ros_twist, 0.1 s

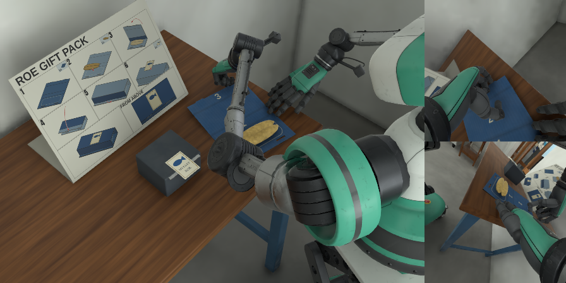R 525 -65 795, 0 14 -99, -17 98 14, 30, tips 55 104 74, 27 144 97, 5 154 102, -18 145 97, -40 123 85. L 621 95 839, -21 -3 -98, -96 -20 21, 31, tips 16 -16 107, 15 -80 108, 6 -44 75, -10 -40 66, -21 -39 60. Base. Camera -379 596 1953, 59 -25 -77, -40 -92 -1

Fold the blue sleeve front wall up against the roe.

right_twist: {linear: {x: 0.000, y: 0.000, z: 0.000}, angular: {x: 0.00, y: 0.00, z: 0.00}}
right_gripper: {position: 0.015}
right_thumb: {thumb_x: 0.000, thumb_y: 0.000, thumb_z: 0.000}
right_index: {index_x: 0.000, index_y: 0.000, index_z: 0.000}
right_middle: {middle_x: 0.000, middle_y: 0.000, middle_z: 0.000}
right_ring: {ring_x: 0.000, ring_y: 0.000, ring_z: 0.000}
right_little: {little_x: 0.000, little_y: 0.000, little_z: 0.000}
left_twist: {linear: {x: -0.007, y: -0.001, z: 0.064}, angular: {x: 0.00, y: 0.00, z: 0.00}}
left_gripper: {position: 0.028}
left_thumb: {thumb_x: 0.000, thumb_y: 0.000, thumb_z: 0.000}
left_index: {index_x: 0.000, index_y: 0.000, index_z: 0.000}
left_middle: {middle_x: 0.000, middle_y: 0.000, middle_z: 0.000}
left_ring: {ring_x: 0.000, ring_y: 0.000, ring_z: 0.000}
left_little: {little_x: 0.000, little_y: 0.000, little_z: 0.000}
cmd_vel: {linear: {x: 0.000, y: 0.000}, angular: {z: 0.00}}
